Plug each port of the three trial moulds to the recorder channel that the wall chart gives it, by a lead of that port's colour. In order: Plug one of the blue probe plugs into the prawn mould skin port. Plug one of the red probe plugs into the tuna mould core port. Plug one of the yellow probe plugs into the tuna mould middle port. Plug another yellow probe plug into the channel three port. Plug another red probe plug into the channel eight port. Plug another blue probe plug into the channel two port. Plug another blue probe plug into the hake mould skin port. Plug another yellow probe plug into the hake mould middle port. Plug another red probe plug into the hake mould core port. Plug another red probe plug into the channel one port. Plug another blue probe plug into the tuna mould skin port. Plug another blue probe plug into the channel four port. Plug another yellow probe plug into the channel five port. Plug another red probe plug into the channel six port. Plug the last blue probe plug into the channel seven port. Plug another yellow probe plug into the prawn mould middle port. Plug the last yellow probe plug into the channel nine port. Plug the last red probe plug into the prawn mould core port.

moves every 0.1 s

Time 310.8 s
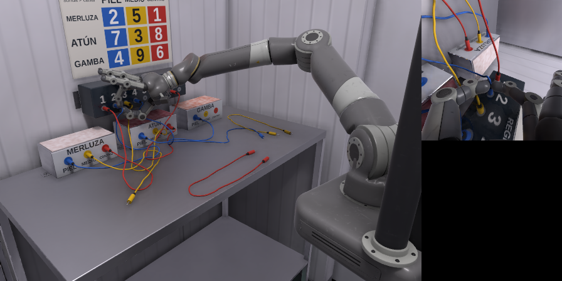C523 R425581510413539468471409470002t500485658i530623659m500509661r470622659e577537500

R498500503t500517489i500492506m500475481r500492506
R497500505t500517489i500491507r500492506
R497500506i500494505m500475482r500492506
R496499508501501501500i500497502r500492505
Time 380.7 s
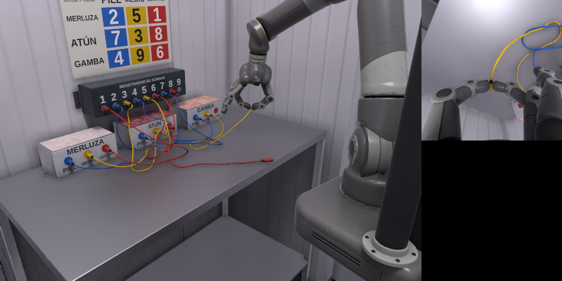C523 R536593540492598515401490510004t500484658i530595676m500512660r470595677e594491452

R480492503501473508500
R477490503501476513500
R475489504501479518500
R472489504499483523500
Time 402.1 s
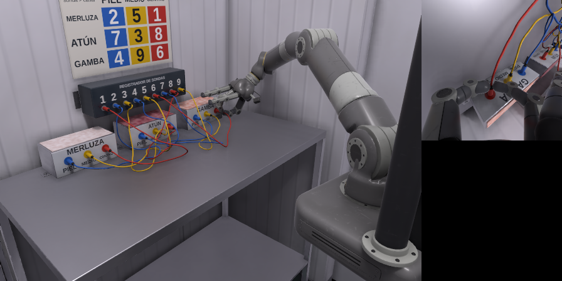C523 R511611583432572488446438443004t500485658i530625657m500512660r470622659e578535499

Rt500498500m500495500
Rt500505497i500498501m500492495r500500499
Rt500511494i500494505m500485490r500496503
Rt500509496i500493506m500489493r500492506
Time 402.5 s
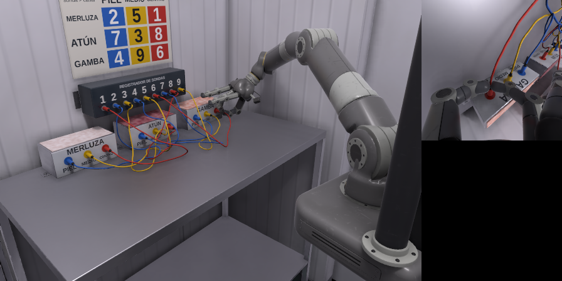C523 R511611583432572488446438443000t500485658i530622659m500508659r470619662e578535499

Rt500509496i500492506r500493506
Rt500510495i500492506m500486492r500495503
Rt500512494i500492506m500484490r500498501
Rt500513493i500492505m500481488r500497502
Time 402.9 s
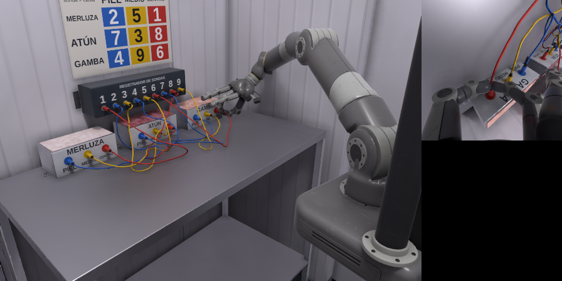C523 R511611583432572488446438443000t500486658i530613666m500508660r470609669e578535499

R498499502t500514492i500492505m500479486r500493504
R497499503t500515490i500492505m500476483
R495499504i500492505r500496502
R494500504i500493504r500496502
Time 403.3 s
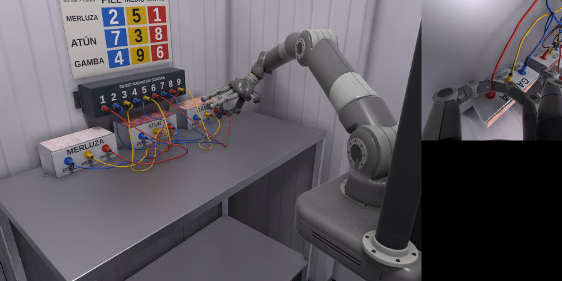C523 R511611584432572487446438443000t500487657i530603673m500509660r470603673e578536499

R493499505m500476484r500496502
R492498506
R491498507501500501500t500515491i500498501r500496502
R490498508
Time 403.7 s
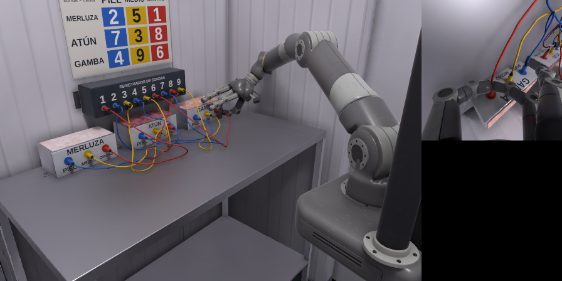C523 R511611584432572487445438444000t500487657i530599675m500509660r470599674e578537500

hold
hold
R495499503m500477484r500499500
R500500500t500507495i500506496m500485490r500506497
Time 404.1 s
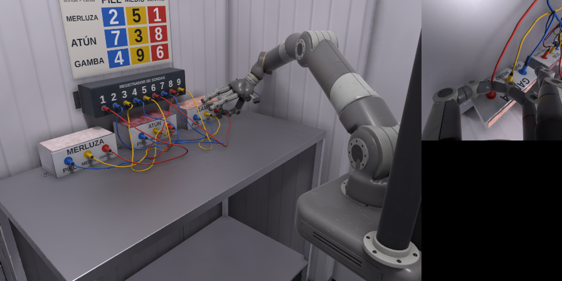C523 R511611584431572488445438443000t500487657i530598675m500509660r470597676e578536499

R501500499t500495499i500518488m500503497r500517490
Rt500485501i500520488m500516500r500520488
Rt500484502i500519487m500519501r500516489
R502499499t500487501i500512491m500516502r500512490
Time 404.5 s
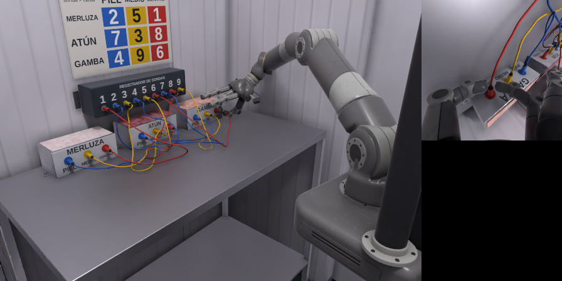C523 R511611584431572488446438443020t500477658i530618663m500520659r470616664e578535499

R510493494t500494501i500507494m500507501r500509493e501489494
R520484486t500498500
R528473475501500499500
R532466467502500498500
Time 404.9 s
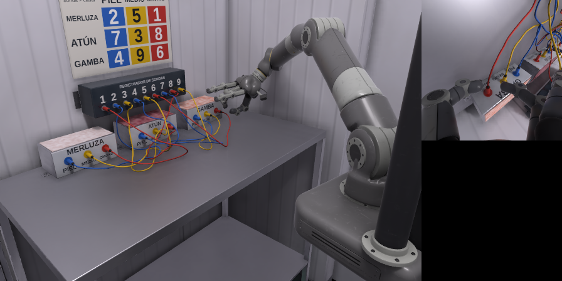C523 R519605578431572489445439443033t500471658i530624657m500527660r470624657e582524493

R530461462504500497500e521449459
R527459460505500496500
R525458460506501495500
R522457461507501495500
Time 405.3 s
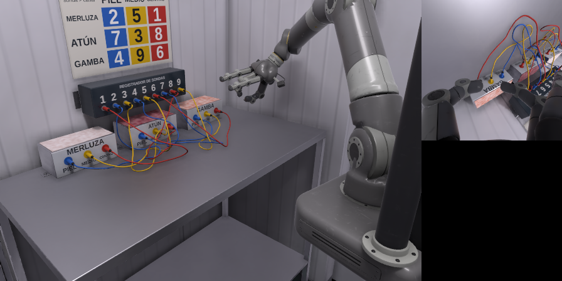C523 R531589564434575495442445439033t500471658i530625657m500527660r470624657e590502472

R517458464508500494500
R512461469509501493500
R505469476509501493500
R500477483508501494500
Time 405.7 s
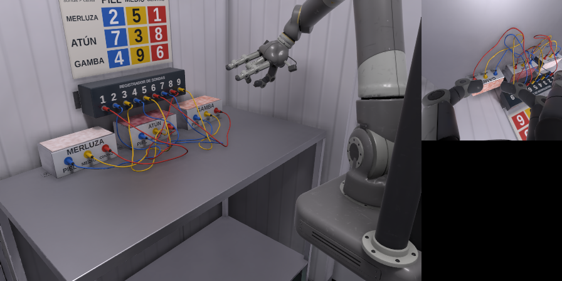C523 R538571549441580510436462433033t500471658i530625657m500527660r470624657e591489448

R499487492504500497500
R500493497
hold
hold
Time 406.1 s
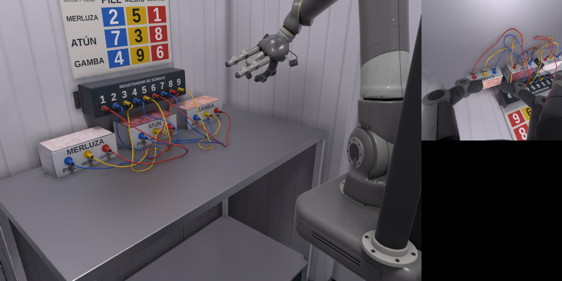C523 R538567547443581513435466432033t500471658i530625657m500527660r470624657e591487443

R500500499
hold
hold
hold
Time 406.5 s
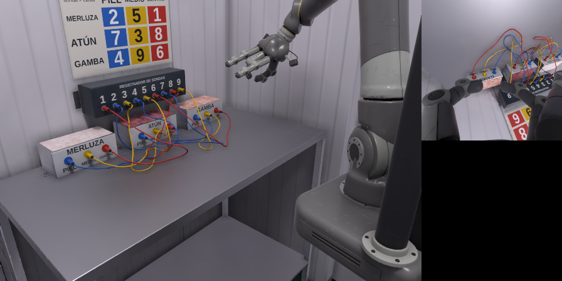C523 R538567546443581513436466432033t500471658i530625657m500527660r470624657e591487443

hold
hold
hold
hold
